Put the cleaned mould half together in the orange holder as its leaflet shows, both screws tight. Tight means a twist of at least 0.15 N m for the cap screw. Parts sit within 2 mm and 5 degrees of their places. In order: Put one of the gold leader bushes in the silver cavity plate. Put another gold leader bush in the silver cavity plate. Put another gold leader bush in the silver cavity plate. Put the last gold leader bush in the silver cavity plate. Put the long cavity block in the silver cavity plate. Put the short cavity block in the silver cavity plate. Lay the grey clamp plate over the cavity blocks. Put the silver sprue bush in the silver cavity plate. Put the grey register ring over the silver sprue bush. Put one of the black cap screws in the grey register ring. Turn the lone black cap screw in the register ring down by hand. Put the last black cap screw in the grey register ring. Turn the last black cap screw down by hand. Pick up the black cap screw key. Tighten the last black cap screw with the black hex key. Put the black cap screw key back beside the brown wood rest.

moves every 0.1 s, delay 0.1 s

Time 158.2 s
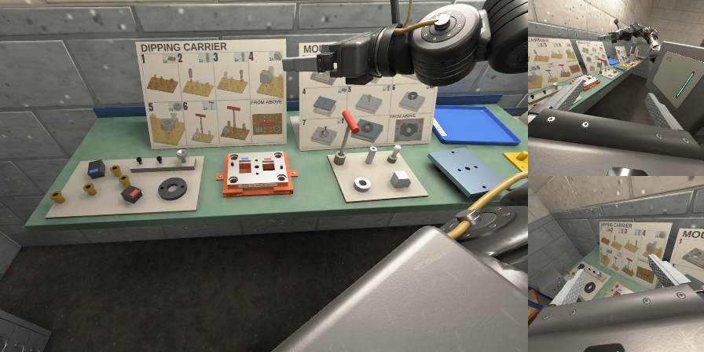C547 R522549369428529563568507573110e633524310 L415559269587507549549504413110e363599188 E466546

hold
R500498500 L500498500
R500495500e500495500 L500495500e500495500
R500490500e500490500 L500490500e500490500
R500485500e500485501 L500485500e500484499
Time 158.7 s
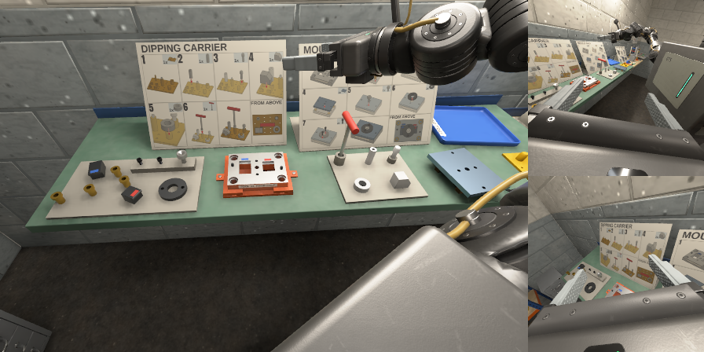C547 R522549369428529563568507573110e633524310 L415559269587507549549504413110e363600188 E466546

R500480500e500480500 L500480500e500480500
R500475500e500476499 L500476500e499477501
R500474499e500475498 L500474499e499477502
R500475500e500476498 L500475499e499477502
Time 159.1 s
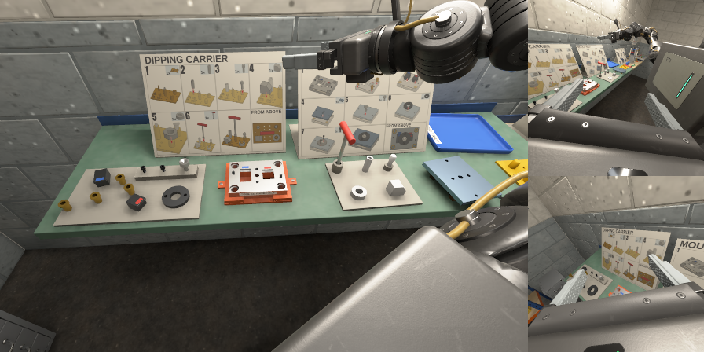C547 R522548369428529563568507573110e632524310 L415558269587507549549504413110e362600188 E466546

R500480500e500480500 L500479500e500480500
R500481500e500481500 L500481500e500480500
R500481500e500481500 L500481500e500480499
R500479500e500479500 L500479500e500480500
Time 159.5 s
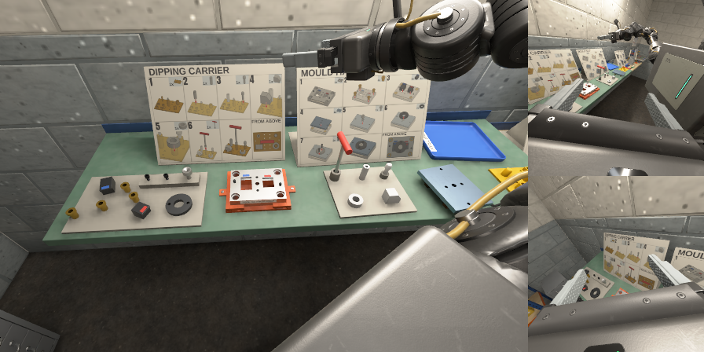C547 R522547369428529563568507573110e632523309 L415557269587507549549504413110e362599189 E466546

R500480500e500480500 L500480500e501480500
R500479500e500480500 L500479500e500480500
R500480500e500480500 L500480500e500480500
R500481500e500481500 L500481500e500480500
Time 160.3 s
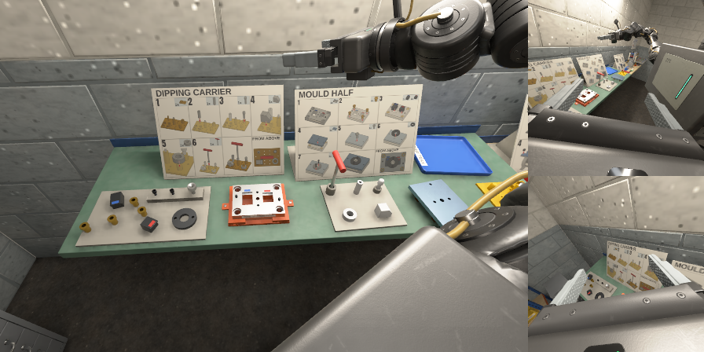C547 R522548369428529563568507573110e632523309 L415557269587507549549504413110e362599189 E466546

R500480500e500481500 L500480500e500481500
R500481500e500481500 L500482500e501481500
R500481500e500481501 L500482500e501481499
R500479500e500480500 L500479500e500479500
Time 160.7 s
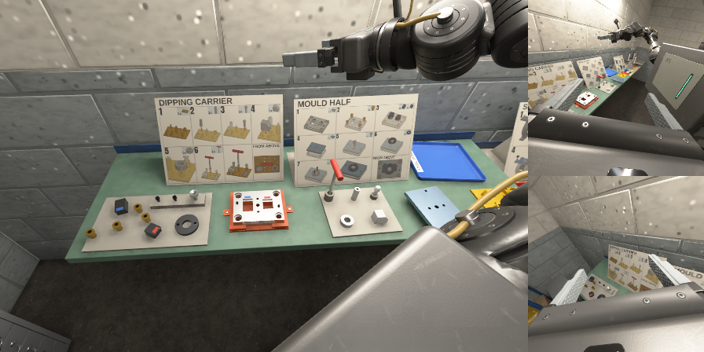C547 R522548369428529563568507573110e632523310 L415558269587507549549504413110e362599189 E466546

R500479500e500480500 L500479499e500479500
R500480500e500480500 L500480499e500480500
R500482499e500481501 L500482500e501481499
R500486499e501485502 L500486500e502482497
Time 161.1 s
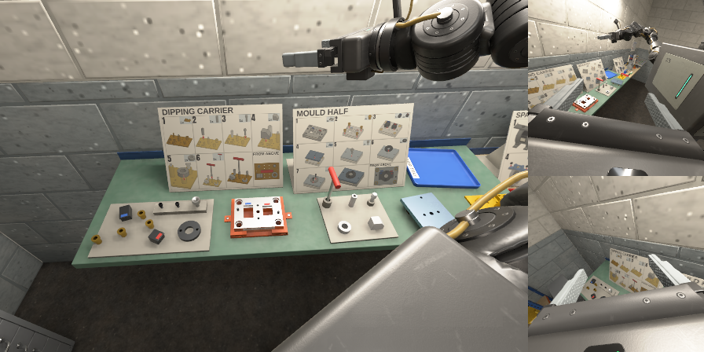C547 R522548369428529563568507573110e632524310 L415558269587507549549504413110e362600189 E466546

R500491500e501491502 L500491500e502488498
hold
hold
L500499500
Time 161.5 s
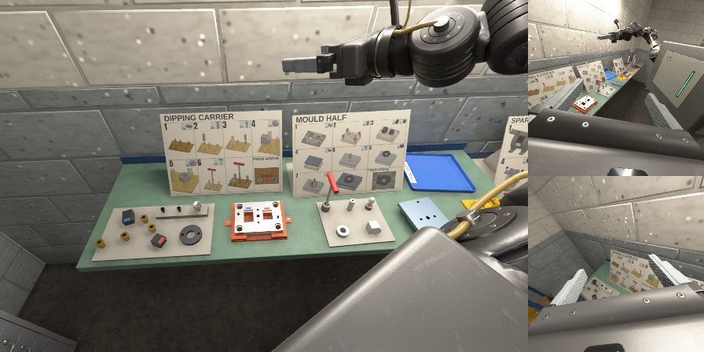C547 R522550369428529563568507573110e633524311 L415560269587507549549504413110e363599188 E466546

hold
hold
B500500499
B500500492
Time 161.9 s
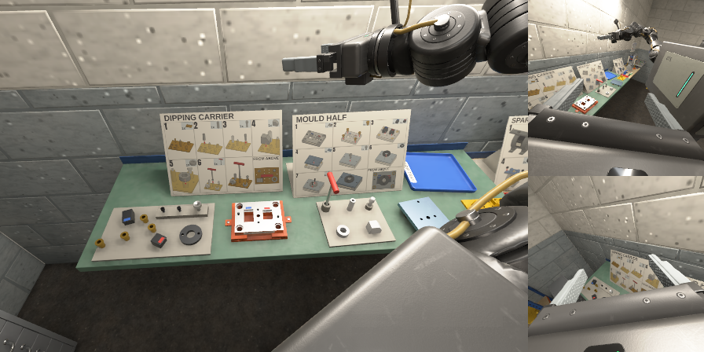C547 R522549369428529563568507573110e633524310 L415559269587507549549504413110e363599188 E466546

B500500480
R501499500e500496497 L501500501 B500500465
R503500500e500493495 B500500451
Re500493495 L502499501 B500500440
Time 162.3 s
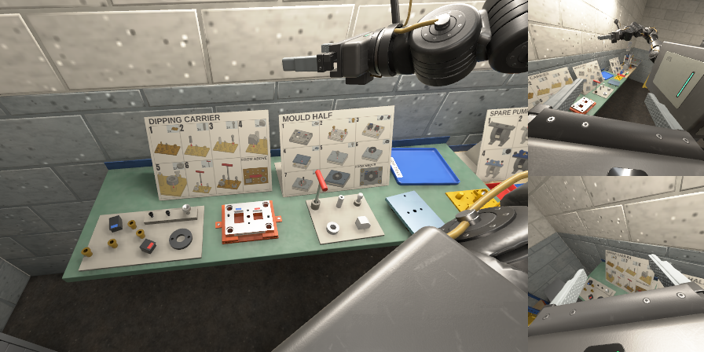C547 R522549369428529563568507573110e631523312 L415559269587507549549504413110e364599185 E466546

R503500500 L502499501 B500500433
Re499494496 B500500427
B500500425
B500500428
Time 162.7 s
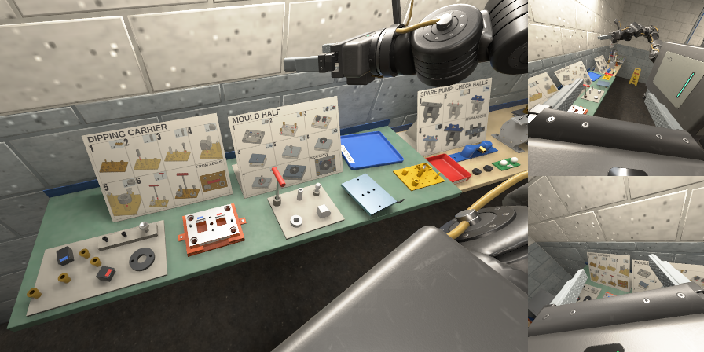C547 R522549369428529563568507573110e630521312 L415559269587507549549504413110e363599184 E466546

B500500433
B500500439
B500500450
Re500503502 B500500463
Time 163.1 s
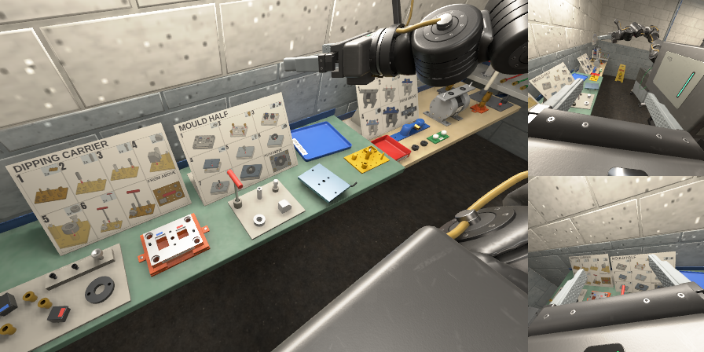C547 R522549369428529563568507573110e631520310 L415559269587507549549504413110e363599186 E466546

R498499500e500506504 B500500476
R497499499e500506505 L498500498 B501500490
R497500500e500509507 B509500499
B523500502
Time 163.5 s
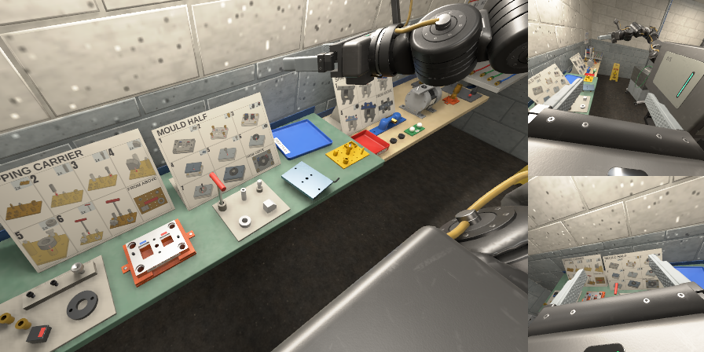C547 R522549369428529563568507573110e632522309 L415559269587507549549504413110e362600188 E466546

B537500501
B548500501
B556500501
B559500501
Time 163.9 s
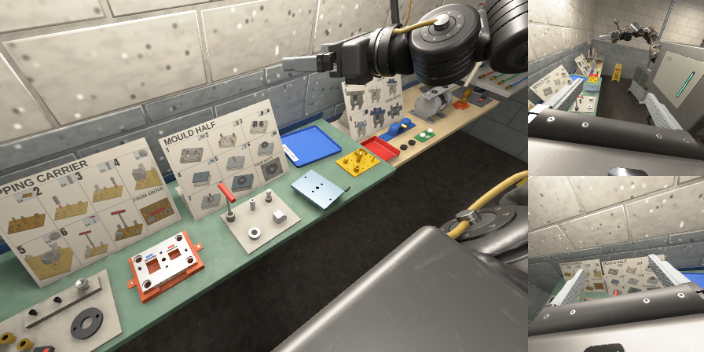C547 R521549369428529563568507573110e634524308 L415559269587507550549504413110e364599186 E466546

B556500501
B550500501
B539500500
R503498496 B527500500
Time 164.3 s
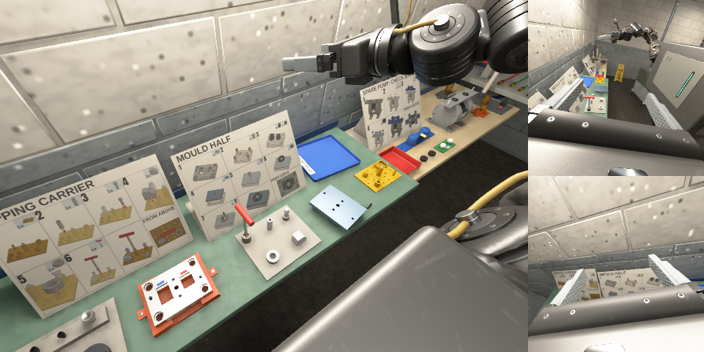C547 R522550369428530563568507573110e635524308 L415559269587507549549503413110e365599186 E466546

hold
hold
hold
hold
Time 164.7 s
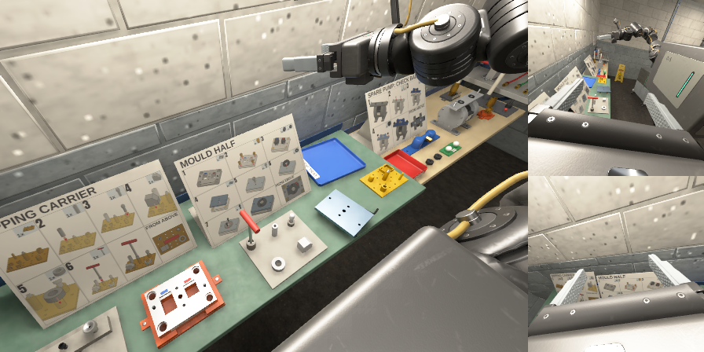C547 R522549369428529563568507573110e633524310 L415559269587507549549504413110e363599188 E466546

hold
hold
hold
hold
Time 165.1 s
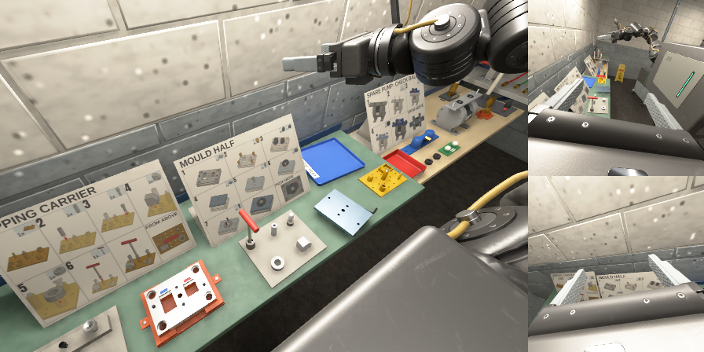C547 R522549369428530563568507573110e633524310 L415559269587507549549504413110e363599188 E466546

hold
E502500
E516503
E544509
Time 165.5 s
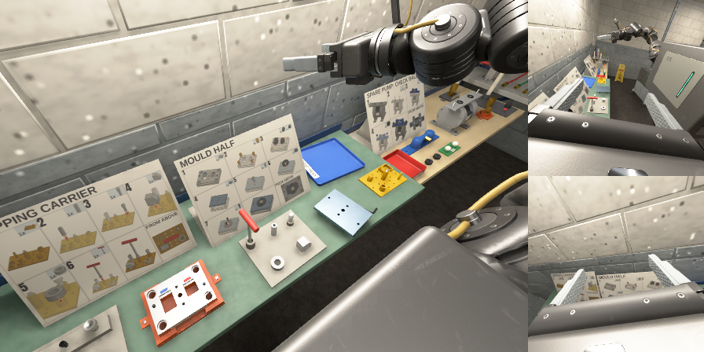C547 R522549369429529564568507573110e633524310 L415559269587507549549504413110e362599189 E466546

E578516
E609523
E631527
E641529
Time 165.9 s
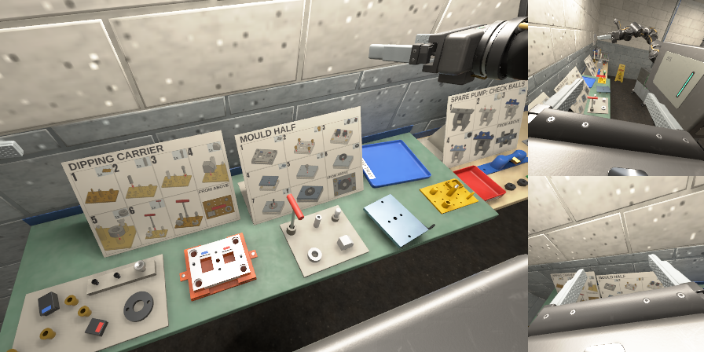C551 R568548356453529583588507547110e653522263 L434558296598507518518504402110e358598237 E485550

E637528
E618524
E588518
E552511
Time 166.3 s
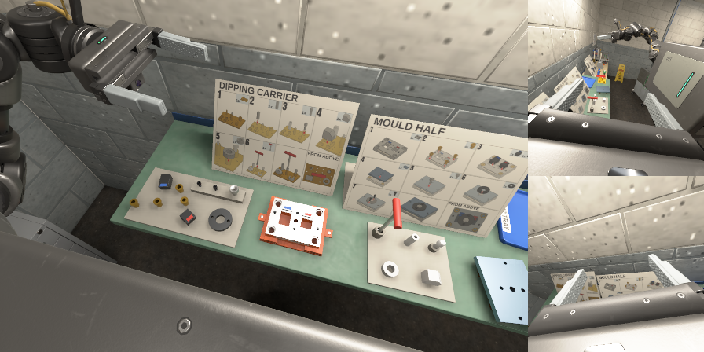C557 R626545302505529595599507492110e649520179 L482555324592507462462504408110e386595315 E517557

hold
hold
hold
hold
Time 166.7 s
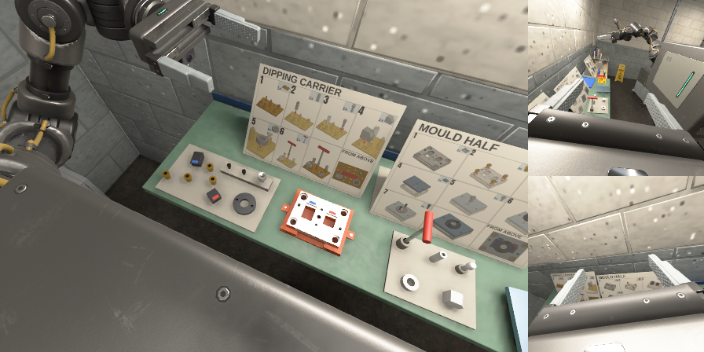C559 R635545287517529594598507480110e641519161 L494555326587507451451504413110e398595330 E525558

hold
hold
hold
R500501500500500501500
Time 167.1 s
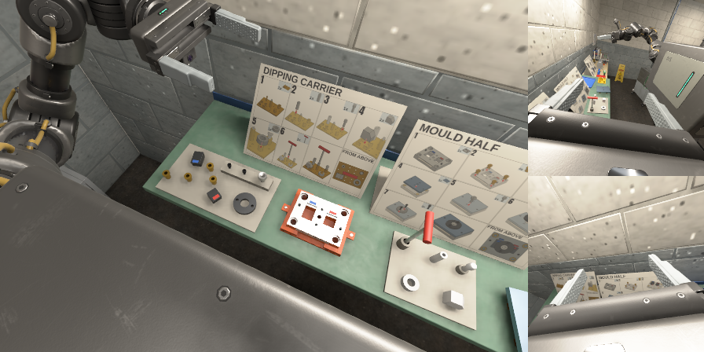C559 R635545286518529594598507480110e641519161 L494555326587507451451504413110e398595330 E525558

R502504500500501503500
R503508500501501505500e504512500
R504512500501502508500e507519501
R504516501501502511500e509524503
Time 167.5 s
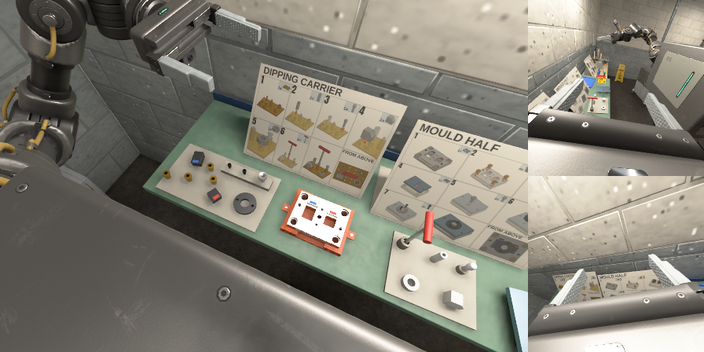C559 R635547286517530594597512479110e642521161 L494555326587507451451504413110e398595330 E525558

R502520503500502513500e512529505
R499524506500502515500e513532509
R494528510499501516500e515536514
R488531514498499518500e516538520
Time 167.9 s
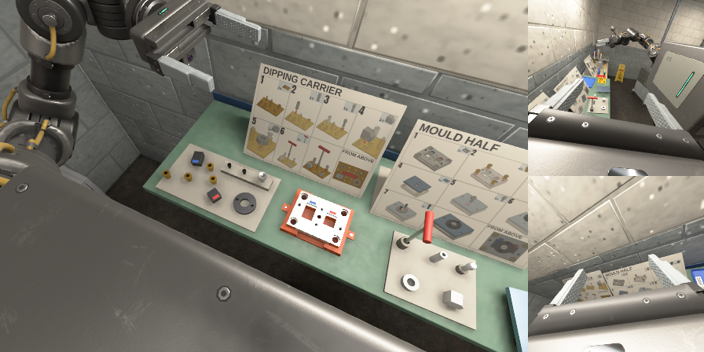C559 R636556288513532594592532476110e646533163 L494554326587507451451504413110e398595330 E525558

R481532518498498518500e517536527
R474533522496497518500e516536534
R467533525495495517500e516532543
R460531527493493516500e514525548
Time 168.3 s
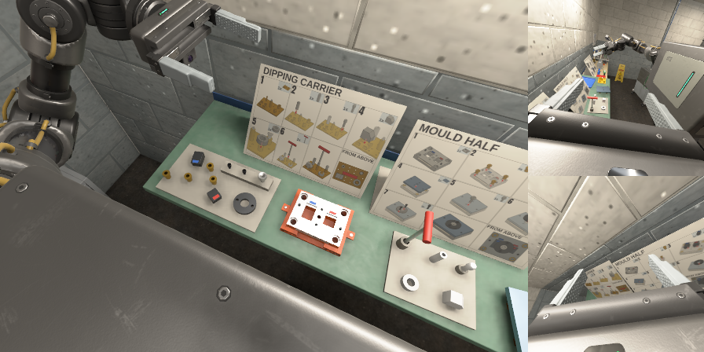C559 R627570297500538592581554477110e653549174 L494555326587507451451504413110e398595330 E525558

R452529528491491514500e512519557
R448528526489490510500e509512563
R446526523488490507500e506502565
R448524519488490503500e500491566
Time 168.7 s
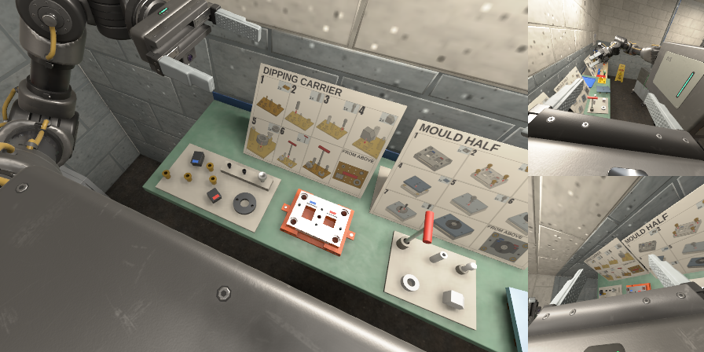C559 R606582308481549585573565479110e658557197 L494554326587507451451504413110e398594330 E525558

R453522514487491499500e497481564
R459521510486492495500e492473565
R468520506487493491500e487466561
R478520502488495488500e482462555
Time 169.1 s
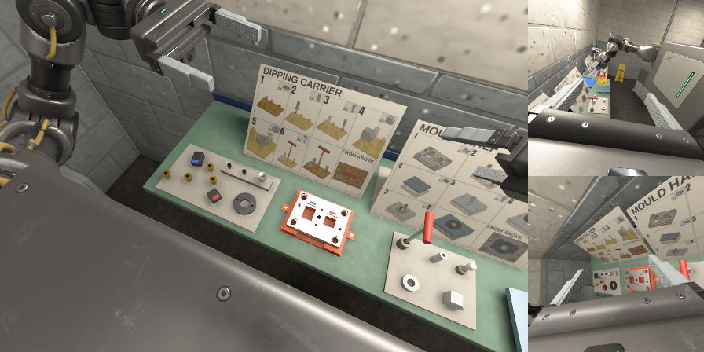C559 R587592314473565571578558477110e657551225 L494555326587507451451504413110e398595330 E525558

R489515501489497485500e479456548
R499512500490499484500e475454542
R507508500492501483500e473455536
R513504499494502482500e473456529
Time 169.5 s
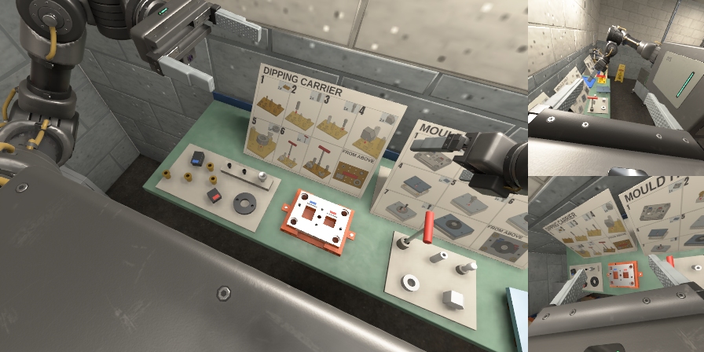C559 R584598314486579559589536472110e649533246 L494555326587507451451504413110e398595330 E525558

R517500499495503483500e473459523
R520497500496503484500e474463518
R520494500498503486500e476468513
R519493500499504488500e479474510
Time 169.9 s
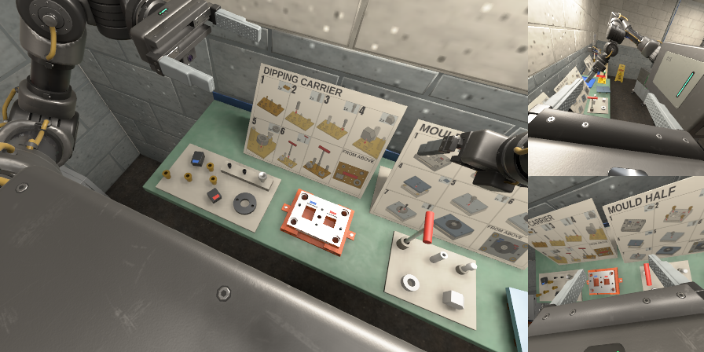C559 R591598314508583554594512467110e638517255 L494555326587507451451504413110e398595330 E525558

R515494500499503490500e483480508
R511495500499502493500e488486505
R506497500500501496500e493492503
hold
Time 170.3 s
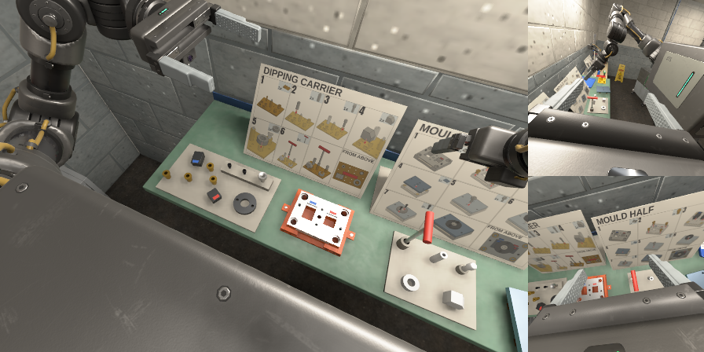C559 R597596315521582553593500463110e631508259 L494555326587507451451504413110e398595330 E525558

hold
hold
L501501500499500501500
L504504501498499503500
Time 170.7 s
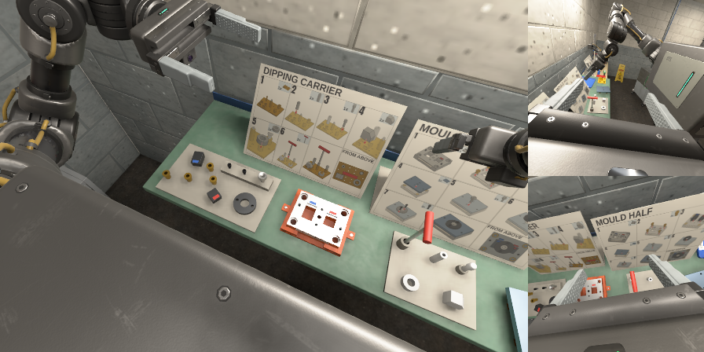C559 R597596315521582553593500463110e630507259 L494555326587507451451504413110e398595330 E525558

L508508501497498505500
L513512501495498507500e502496504
L516516502493497510500e503494506
L519521502491495513500e504493507
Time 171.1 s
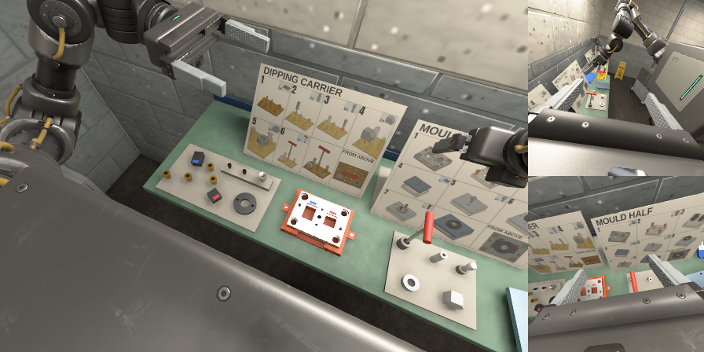C559 R597596315521582553593500463110e630507259 L498559327587512452453494412110e399594331 E525558

L521526502490494516500e505493507
L521531502490493518500e506491509
L521536503489491519500e506490509
L520541503489490521500e505489509
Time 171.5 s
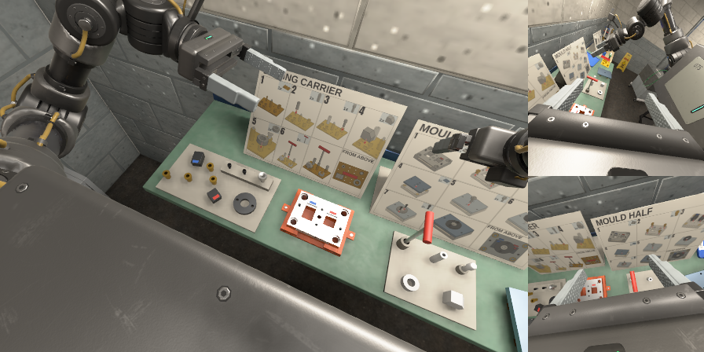C559 R597596315521582553593500463110e630507259 L507571328587526458465471411110e401591334 E525558

L517546503489488523500e506487510
L513550503490486524500e506487510
L509553504491484524500e506487509
L503555505492482525500e505486509
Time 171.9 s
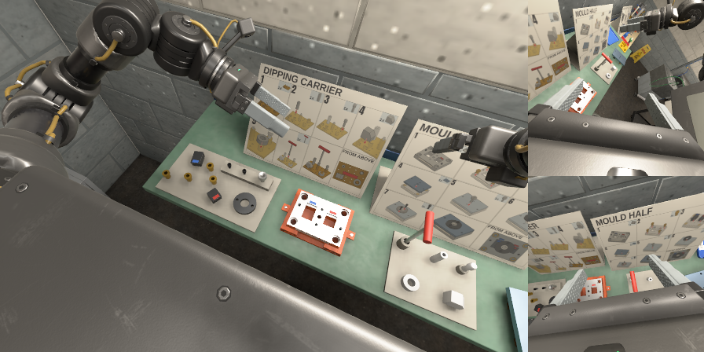C559 R597596315521582553593500463110e630507259 L514590329581548467495450414110e404586338 E525558

L496557506493481525500e506484509
L489556508496480524500e505484509
L483555510498479523500e505483508
L477551512500478522500e504483508
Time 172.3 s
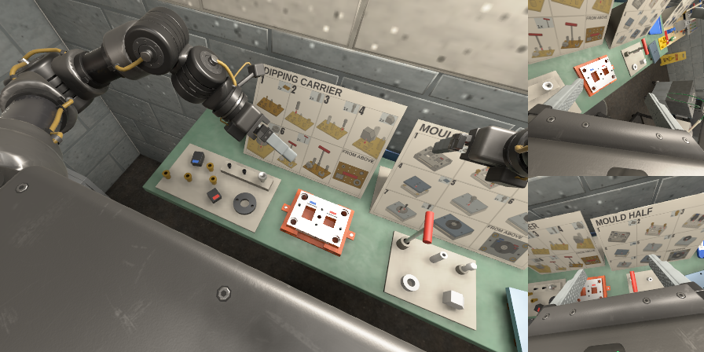C559 R597596315521582553593500463110e630507259 L512615332567572483537448423110e406580342 E525558

L472547514501478520500e504483507
L467544515503478519500e503483507
R500499500 L463538516505479517500e504485505
L461532516507480515500e502485505
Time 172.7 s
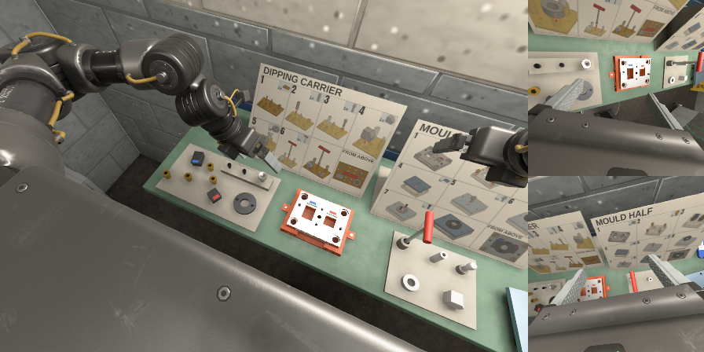C559 R597596315521582553593500463110e630507259 L499635338546589503572465440110e407573345 E525558

L460527516508481513500e501487504
L461521516508483511500e502487503
L462517515508484509500e502487502
L465513514508486508500e501487504
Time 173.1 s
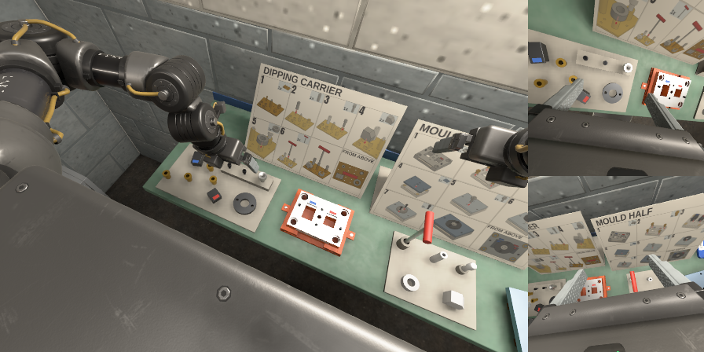C559 R597596315521582553593500463110e630507259 L483645345526594523590485460110e408568346 E525558

L468509513508488507500e501490503
L472506511507490505500e501492501
L476504509507492504500e500493502
L481503507505494503500e501494501
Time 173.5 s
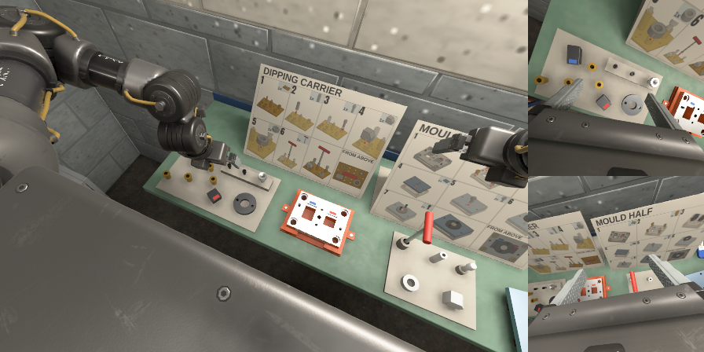C559 R597596315521582553593500463110e630507259 L469649350513592537597496475110e407563347 E525558

L486501505504496502500e501495500
L491501503503497501500e501497501
Le501498501
hold
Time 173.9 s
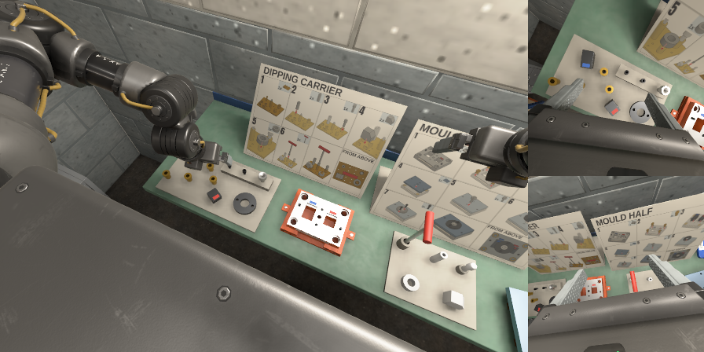C559 R597595315521582553593500463110e630507259 L464650352509590542598500480110e407561347 E525558

L500500500
hold
R500500500500500500460 L500500500500500500471
R500500500500500500460 L500508500
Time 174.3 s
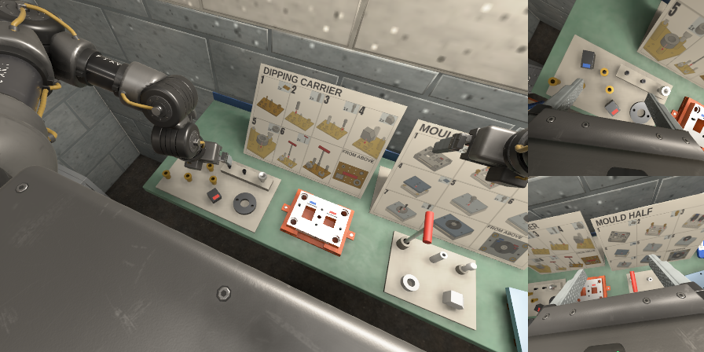C559 R597596315521582553593500463110e630507259 L464650352509590542598500480110e407561347 E525558

R500500500500500500460 L500522500500500500460
R500500500500500500468 L499533500500500501460
L499538500
L500534500
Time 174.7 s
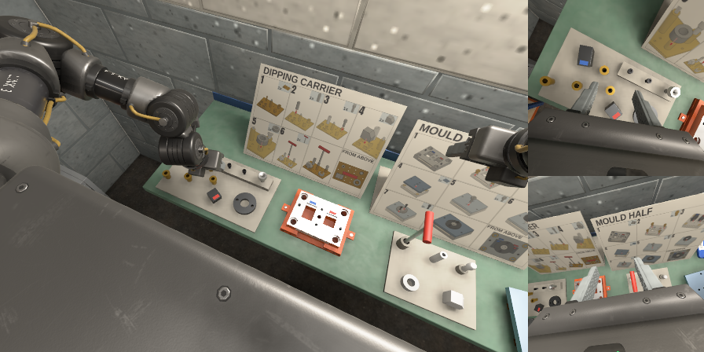C559 R597596315521582553593500463060e630507259 L464660353508590542598501481054e406567346 E525558

L500527499
L500515500
hold
hold
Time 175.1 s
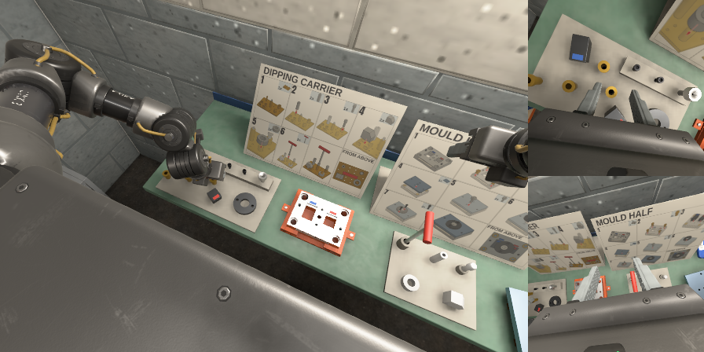C559 R597596315521582553593500463060e631507259 L464670353508590542598501481050e405575343 E525558

hold
L500500499
hold
hold
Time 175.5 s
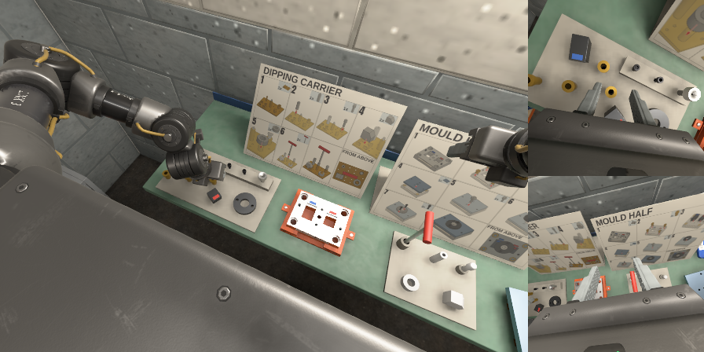C559 R597596315521582553593500463060e630507259 L464670352508590542598500481050e405575343 E525558

L500501500500500500487
L497508500
L495515500499500499483
L495518500
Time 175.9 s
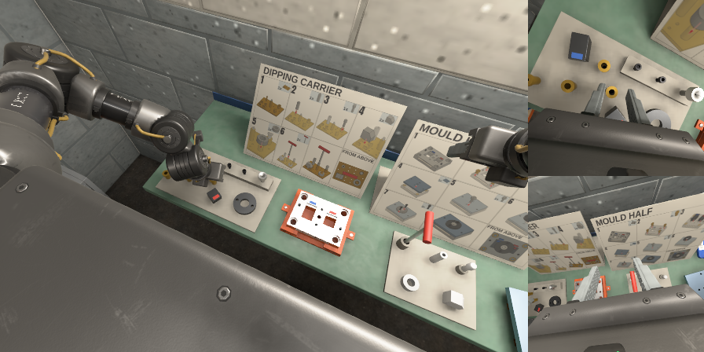C559 R597596315521582553593500463060e630507259 L463672352508590542598500481032e404576342 E525558

L498515500
L500508500
hold
hold
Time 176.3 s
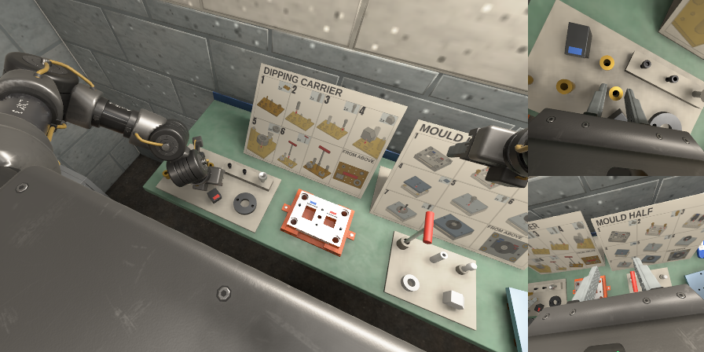C559 R597596315521582553593500463060e631507259 L463677352509591542598500481032e402579340 E525558

L500500500500500500479
hold
hold
hold
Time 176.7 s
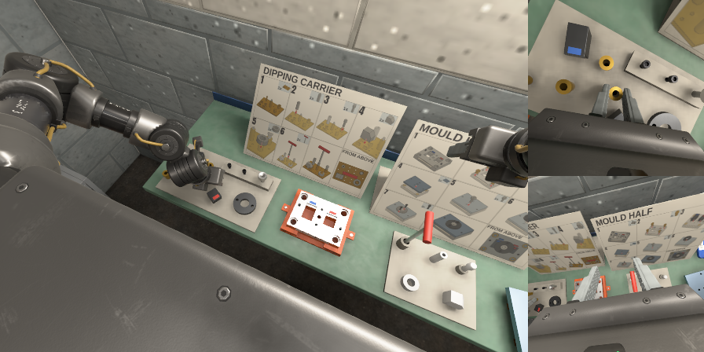C559 R597596315521582553593500463060e630507259 L463677353509591542598500480022e402579340 E525558

hold
hold
L500491500
L501482499500501500500
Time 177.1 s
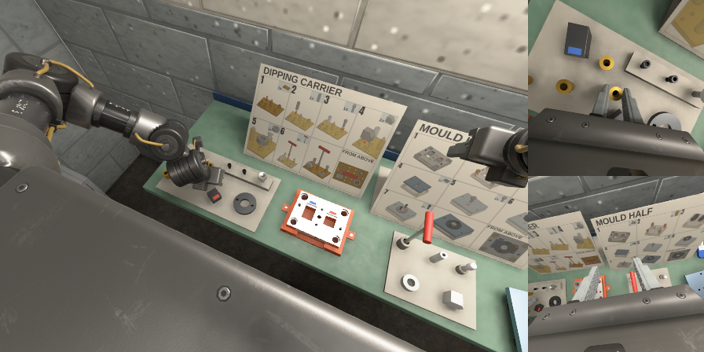C559 R597596315521582553593500463060e630507259 L462677352509591542598500481022e402579340 E525558

L505476497500502500500e505486507
L511474494500504500500e512484511
L519473490500506501500e521487516
L526475486500508501500e530490518
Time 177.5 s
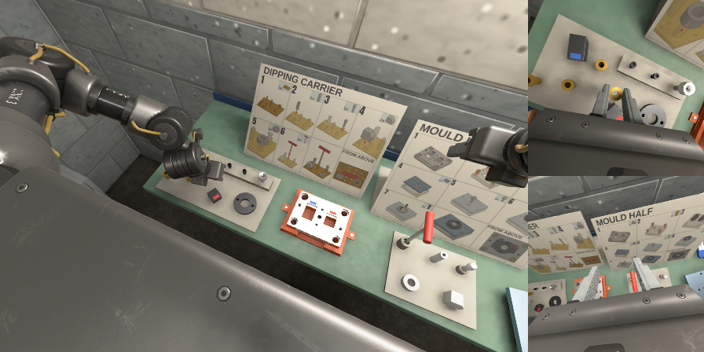C559 R597596315521582553593500463060e631507259 L466666351511590541597499476022e404574343 E525558

L534481481500511500500e539495517
L541487477500514500500e549498517
L545494474500516501500e556503516
L548498473500517501500e559506512
